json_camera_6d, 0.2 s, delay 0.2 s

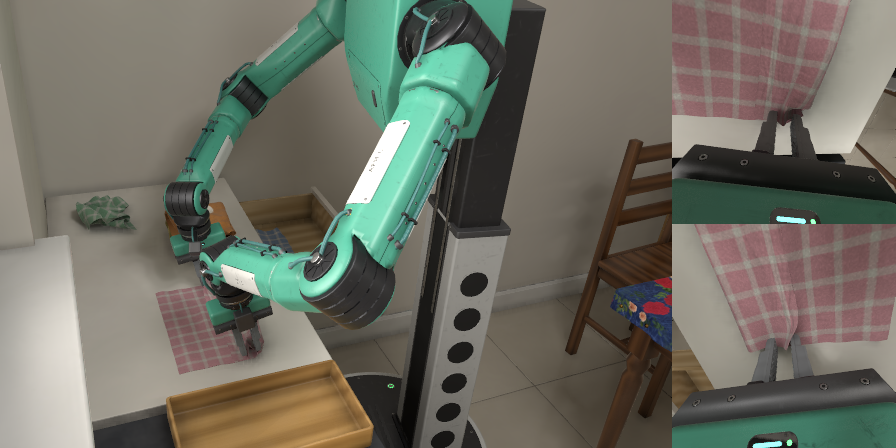R -283 121 1447, 11 83 55, -92 30 -26, 18. L -168 236 1257, 13 83 55, 92 -31 25, 18. Base. Camera 1633, 7 -87 -49
{"right": {"position": [-0.283, 0.121, 1.447], "rotation": [0.381, 0.473, -0.795, -0.918, 0.299, -0.261], "gripper": 0.018}, "left": {"position": [-0.168, 0.236, 1.257], "rotation": [-0.380, -0.473, 0.795, 0.917, -0.309, 0.254], "gripper": 0.018}, "base": [0.000, 0.000, 0.000]}

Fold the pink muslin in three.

{"right": {"position": [-0.283, 0.111, 1.440], "rotation": [0.381, 0.472, -0.795, -0.921, 0.272, -0.280], "gripper": 0.022}, "left": {"position": [-0.168, 0.225, 1.250], "rotation": [-0.380, -0.468, 0.798, 0.920, -0.285, 0.271], "gripper": 0.021}, "base": [0.000, 0.000, 0.000]}
